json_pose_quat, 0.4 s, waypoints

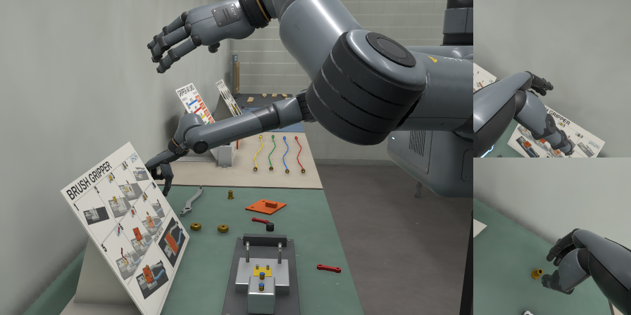R 688 -474 82, 2 -1 -100, 97 -23 2, 27, tips 17 25 123, 25 68 124, 6 69 124, -13 40 67. L 541 2 500, 49 -68 -55, -80 -60 4, 96, tips 17 13 122, 29 -106 123, 6 -107 125, -18 -107 121. Base. Camera 444 855 505, 1 -97 -23, -100 -1 0
{"right": {"position": [0.688, -0.474, 0.082], "rotation": [0.008, 0.783, 0.622, 0.004], "gripper": 0.027, "thumb": [0.017, 0.025, 0.123], "index": [0.025, 0.068, 0.124], "middle": [0.006, 0.069, 0.124], "ring": [-0.013, 0.040, 0.067]}, "left": {"position": [0.541, 0.002, 0.500], "rotation": [0.228, 0.793, -0.382, 0.416], "gripper": 0.096, "thumb": [0.017, 0.013, 0.122], "index": [0.029, -0.106, 0.123], "middle": [0.006, -0.107, 0.125], "ring": [-0.018, -0.107, 0.121]}, "base": [0.000, 0.000, 0.000]}

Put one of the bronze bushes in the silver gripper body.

{"right": {"position": [0.696, -0.476, 0.027], "rotation": [-0.004, 0.783, 0.622, -0.004], "thumb": [0.017, 0.026, 0.124], "index": [0.026, 0.068, 0.125]}, "left": {"position": [0.540, 0.002, 0.500]}}
